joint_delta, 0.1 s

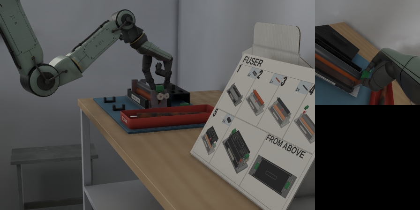R joints -11 16 110 -12 -88 13, 654 80 105, 4 -4 -100, 99 -12 4, 12, tips 19 36 148, 21 79 150, 8 54 76, -13 52 68. Torso joints 646. Base. Camera -44 -1432 411, 41 89 -22, 91 -42 1

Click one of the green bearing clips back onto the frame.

R500501501500498499501t500500500i500501500m500500500r500500500 B500500500
